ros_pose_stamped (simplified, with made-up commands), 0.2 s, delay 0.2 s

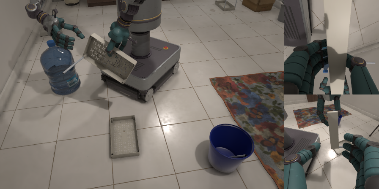R 555 -135 624, -18 89 -43, 97 22 5, 84, tips 0 -57 232, 37 55 235, 0 54 234, -37 55 234. L 484 118 567, 14 -42 -90, 98 21 5, 0, tips 0 12 231, 37 -15 233, 0 -14 232, -37 -12 232. Camera 1331 1000 1291, -59 -44 -68, -58 81 -2
right_pose: {position: {x: 0.5547, y: -0.1349, z: 0.6237}, orientation: {x: -0.516, y: -0.669, z: -0.349, w: 0.405}}
right_gripper: {position: 0.0835}
right_thumb: {thumb_x: 0.0000, thumb_y: -0.0574, thumb_z: 0.2321}
right_index: {index_x: 0.0368, index_y: 0.0551, index_z: 0.2345}
right_middle: {middle_x: 0.0000, middle_y: 0.0545, middle_z: 0.2344}
right_ring: {ring_x: -0.0368, ring_y: 0.0548, ring_z: 0.2345}
left_pose: {position: {x: 0.4836, y: 0.1178, z: 0.5670}, orientation: {x: 0.616, y: 0.754, z: -0.123, w: 0.193}}
left_gripper: {position: 0.0000}
left_thumb: {thumb_x: 0.0000, thumb_y: 0.0119, thumb_z: 0.2308}
left_index: {index_x: 0.0368, index_y: -0.0153, index_z: 0.2330}
left_middle: {middle_x: 0.0000, middle_y: -0.0139, middle_z: 0.2323}
left_ring: {ring_x: -0.0368, ring_y: -0.0119, ring_z: 0.2318}

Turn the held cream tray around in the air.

right_pose: {position: {x: 0.5549, y: -0.1001, z: 0.6116}, orientation: {x: -0.500, y: -0.693, z: -0.343, w: 0.391}}
right_gripper: {position: 0.0669}
right_thumb: {thumb_x: 0.0000, thumb_y: -0.0467, thumb_z: 0.2321}
right_index: {index_x: 0.0369, index_y: 0.0450, index_z: 0.2345}
right_middle: {middle_x: 0.0000, middle_y: 0.0448, middle_z: 0.2344}
right_ring: {ring_x: -0.0369, ring_y: 0.0446, ring_z: 0.2345}
left_pose: {position: {x: 0.4837, y: 0.1180, z: 0.5673}, orientation: {x: 0.616, y: 0.754, z: -0.123, w: 0.194}}
left_thumb: {thumb_x: 0.0000, thumb_y: -0.0038, thumb_z: 0.2233}
left_index: {index_x: 0.0369, index_y: -0.0063, index_z: 0.2295}
left_middle: {middle_x: 0.0000, middle_y: -0.0061, middle_z: 0.2295}
left_ring: {ring_x: -0.0369, ring_y: 0.0005, ring_z: 0.2262}
